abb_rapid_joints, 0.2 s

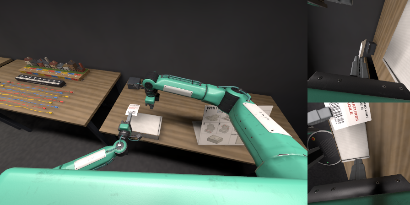R joints 72 14 -82 92 72 -94 -5, 554 31 244, 0 0 -100, 99 -16 0, 0. L joints 7 41 -58 117 -66 -57 6, 519 170 193, 100 -6 0, 0 0 -100, 0. Torso joints 795. Base. Camera 133 4 782, 65 2 -76, 3 -100 0
T_ROB_R: MoveAbsJ [71.9,13.6,-82.2,91.9,72.1,-93.8,-4.5], vmax, fine, tool0;
T_ROB_R: g_MoveTo 0.0;
T_ROB_L: MoveAbsJ [7.0,40.6,-57.6,117.1,-66.4,-56.9,5.8], vmax, fine, tool0;
T_ROB_L: g_MoveTo 0.1;
Set_torso [794.9];
Set_base [0.0,0.0,0.0];

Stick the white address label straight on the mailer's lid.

T_ROB_R: MoveAbsJ [71.9,13.6,-82.3,92.0,72.0,-93.7,-4.4], vmax, fine, tool0;
T_ROB_L: MoveAbsJ [4.9,37.6,-61.4,115.9,-72.6,-57.7,7.1], vmax, fine, tool0;
T_ROB_L: g_MoveTo 0.0;
Set_base [0.0,0.1,0.0];
